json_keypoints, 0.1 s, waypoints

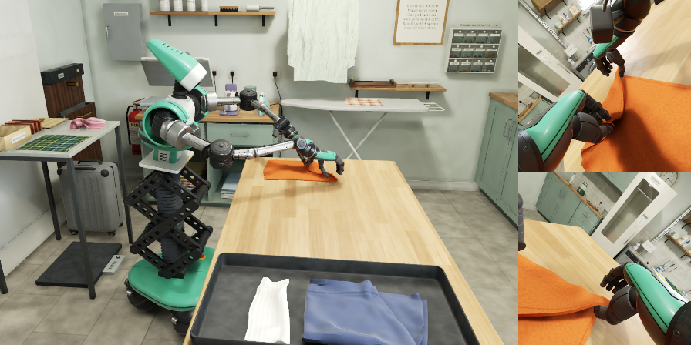R 770 -128 184, 33 9 -94, 89 29 34, 36, tips 15 21 124, 21 72 126, 4 73 125, -13 73 122, -28 74 109. L 657 -1 181, 23 -10 -97, -88 40 -25, 1, tips 14 -35 125, 21 -53 126, 1 -50 126, -13 -47 121, -28 -49 109. Base. Camera 672 -1921 879, -12 92 -37, 99 13 0
{"right": {"points": [730.0, -138.3, 296.9, 744.4, -135.7, 174.5, 794.7, -119.4, 193.7], "thumb": [14.6, 21.1, 124.4], "index": [20.9, 72.0, 125.5], "middle": [3.7, 72.8, 125.2], "ring": [-12.6, 72.6, 121.9], "little": [-27.7, 74.4, 108.8]}, "left": {"points": [630.0, 10.6, 296.9, 648.0, 3.5, 178.0, 666.8, -5.1, 183.3], "thumb": [14.3, -35.3, 125.3], "index": [21.1, -53.0, 126.1], "middle": [1.5, -50.2, 126.1], "ring": [-12.7, -46.8, 121.2], "little": [-27.9, -48.6, 109.2]}, "base": [0.0, 0.0, 0.000]}

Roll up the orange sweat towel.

{"right": {"points": [729.9, -138.2, 297.0, 744.2, -135.6, 174.6, 794.8, -119.3, 193.8], "thumb": [14.7, 21.0, 124.4], "index": [20.9, 72.2, 125.6], "middle": [3.9, 73.3, 125.2], "ring": [-12.6, 72.7, 121.9], "little": [-27.7, 74.5, 108.8]}, "left": {"points": [637.2, 14.2, 308.6, 654.8, 6.4, 189.7, 672.4, -1.8, 194.5], "thumb": [18.9, -72.8, 107.6], "index": [19.2, -32.9, 116.8], "middle": [4.7, -38.6, 119.9], "ring": [-12.6, -47.1, 121.6], "little": [-27.7, -49.4, 109.2]}, "base": [0.0, 0.2, 0.000]}
